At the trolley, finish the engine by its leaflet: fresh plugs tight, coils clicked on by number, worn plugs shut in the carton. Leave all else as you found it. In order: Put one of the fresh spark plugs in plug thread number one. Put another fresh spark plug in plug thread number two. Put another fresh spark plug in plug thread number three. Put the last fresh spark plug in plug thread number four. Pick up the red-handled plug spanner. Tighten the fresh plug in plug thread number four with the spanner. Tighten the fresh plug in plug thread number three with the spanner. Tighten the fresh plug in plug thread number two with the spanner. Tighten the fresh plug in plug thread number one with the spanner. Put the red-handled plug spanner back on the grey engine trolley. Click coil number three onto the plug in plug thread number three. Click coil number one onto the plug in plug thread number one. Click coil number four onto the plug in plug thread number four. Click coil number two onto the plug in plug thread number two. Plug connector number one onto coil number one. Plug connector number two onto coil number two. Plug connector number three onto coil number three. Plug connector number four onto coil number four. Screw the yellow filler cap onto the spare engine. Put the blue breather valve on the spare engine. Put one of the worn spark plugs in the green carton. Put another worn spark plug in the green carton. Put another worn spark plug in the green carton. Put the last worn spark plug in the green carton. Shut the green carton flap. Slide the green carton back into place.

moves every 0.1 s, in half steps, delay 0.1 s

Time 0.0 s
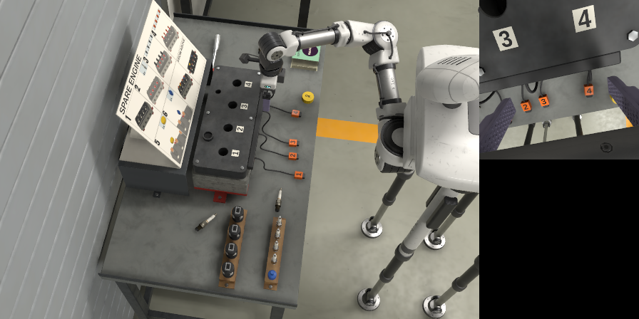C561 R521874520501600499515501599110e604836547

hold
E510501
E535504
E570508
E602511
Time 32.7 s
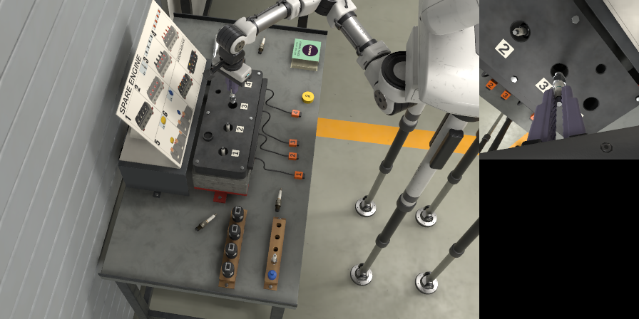C561 R492860514501600499422501562009e563814568

R500522500501500502500
R500544500
R500556500e505524509
R500556500e505520507
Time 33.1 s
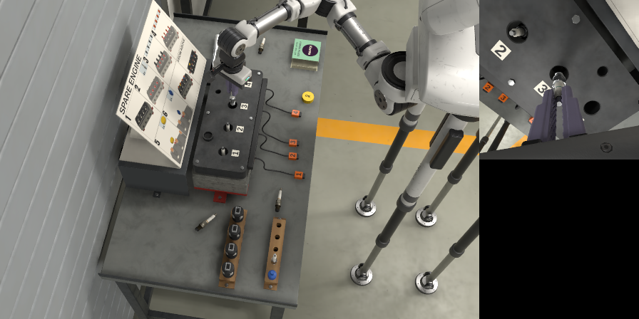C561 R492864514500600499422501562009e563817569

R500548500
R500538500
R500530500
R500526500
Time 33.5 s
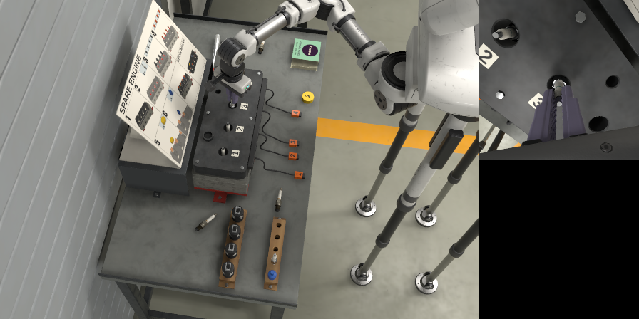C561 R492874514500600499422501562009e563821570

R500516500
hold
hold
R500502500500500500521
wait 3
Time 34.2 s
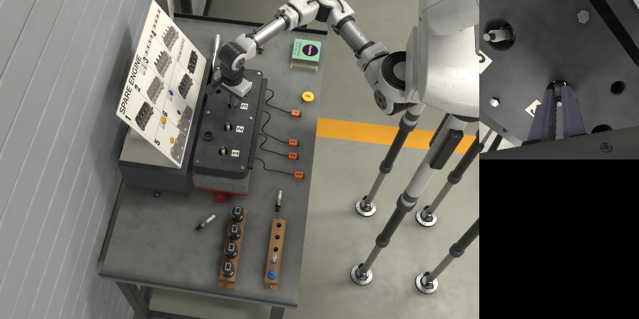C561 R492878514500600499422501562009e563823570

hold
hold
hold
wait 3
R500468500
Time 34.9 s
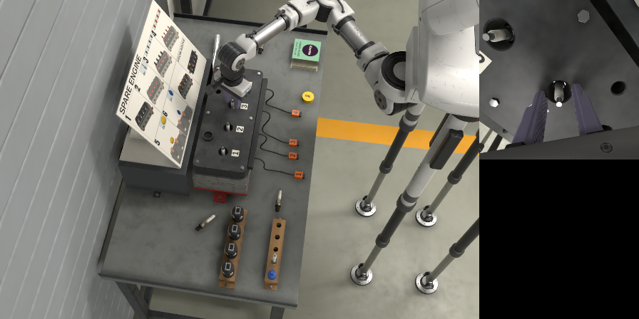C561 R492878514500600499422501562030e563823570

R502440495
R509434467e491462488
R517454436e480466482
R522482411500500500500e467478474
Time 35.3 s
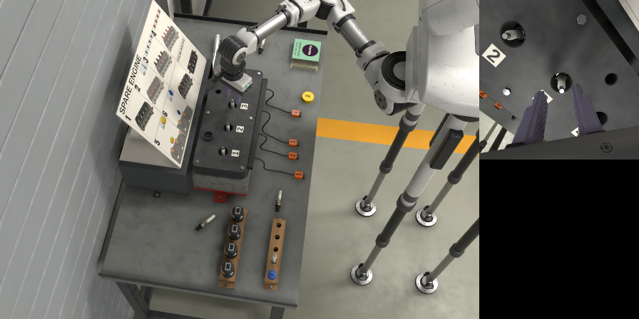C561 R493869511500600499422501562030e563819569

R526506398e459492470
R527518394e453498464
R527518394e451498461
R529518393e446500452
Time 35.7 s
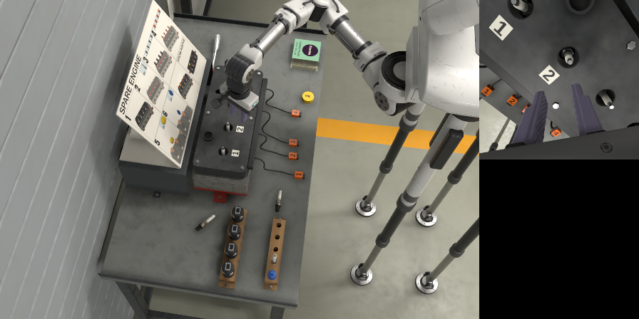C561 R499868489500600499422500562030e552815560

R529518393e447498449
R527518396
R527518396
R527516394
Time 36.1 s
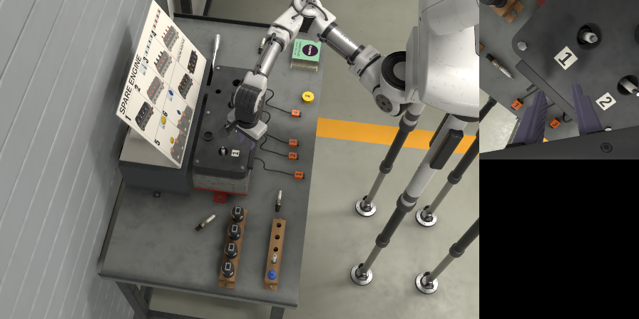C561 R504871470500600500422500563030e543815551

R529516393e449496425
R529518395e452498422
R527518396e454502417
R527518394e458502409
